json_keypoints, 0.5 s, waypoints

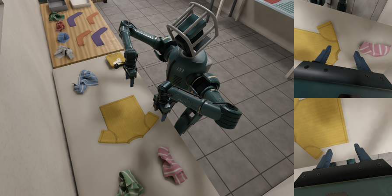R 383 -116 1046, 10 0 -100, 0 -100 0, 70. L 328 205 1047, 8 0 -100, 0 100 0, 72. Base. Camera 651 683 1879, -29 -57 -77, -90 44 1
{"right": {"points": [371.6, -115.9, 1165.2, 383.3, -71.0, 1045.7, 383.3, -161.2, 1045.9]}, "left": {"points": [319.2, 204.2, 1167.1, 328.3, 250.4, 1047.6, 328.4, 158.7, 1047.3]}, "base": [0.0, 0.0, 0.000]}

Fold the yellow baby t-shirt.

{"right": {"points": [349.8, -117.7, 1091.8, 371.7, -82.1, 974.0, 371.7, -151.8, 973.6]}, "left": {"points": [294.7, 145.8, 1102.0, 312.1, 182.5, 983.3, 312.4, 109.2, 983.3]}}
